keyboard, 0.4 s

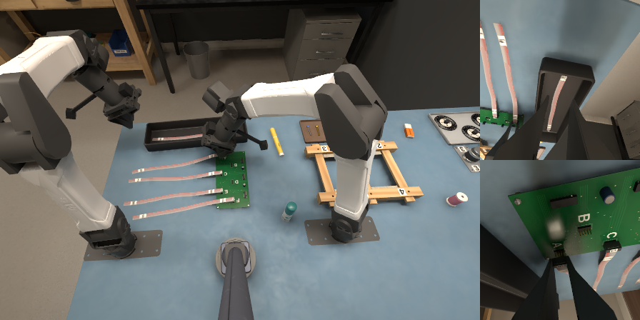R -59 600 409, -49 87 -4, 8 0 -100, 17. L -342 514 466, 35 93 8, -14 -3 99, 27. Camera 632, 0 84 54, 100 0 0

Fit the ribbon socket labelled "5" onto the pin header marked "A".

R> a1 s1 x10
